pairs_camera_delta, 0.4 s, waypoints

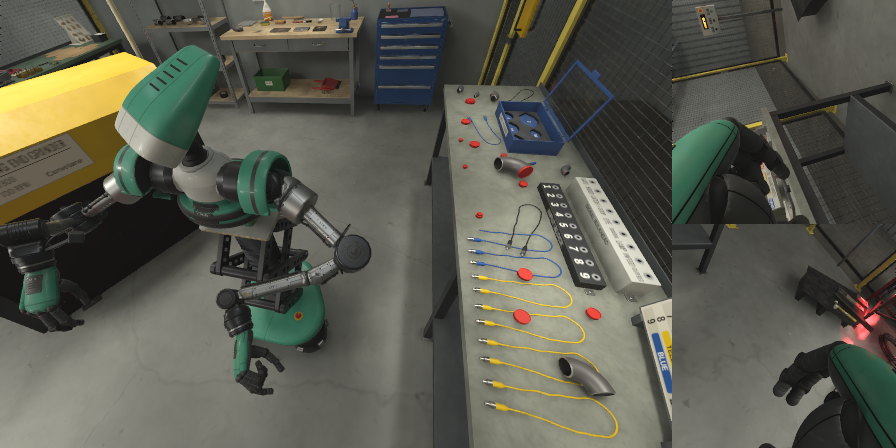R -642 220 668, 8 66 75, 20 72 -66, 42, tips 15 18 124, 23 75 125, 6 75 125, -10 40 66, -22 39 59. L -152 377 649, 82 55 16, 37 -71 59, 21, tips 15 -21 124, 15 -72 125, 6 -43 75, -10 -40 66, -22 -39 60. Base. Camera 1647, -7 -66 -75

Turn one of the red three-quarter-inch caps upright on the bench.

R: position x=+4 y=-2 z=-1 rotation rx=-0.1 ry=-0.2 rz=+0.2 | L: position x=+4 y=+0 z=+1 rotation rx=+0.1 ry=-0.2 rz=+0.3 grip=-1 thumb thumb_x=+0 thumb_y=-1 thumb_z=+0 index index_x=+0 index_y=+0 index_z=+0 middle middle_x=+0 middle_y=+0 middle_z=+0 ring ring_x=+0 ring_y=+0 ring_z=+0 little little_x=+1 little_y=+0 little_z=-1 | base forward=-25 left=+45 turn_left=+6.4
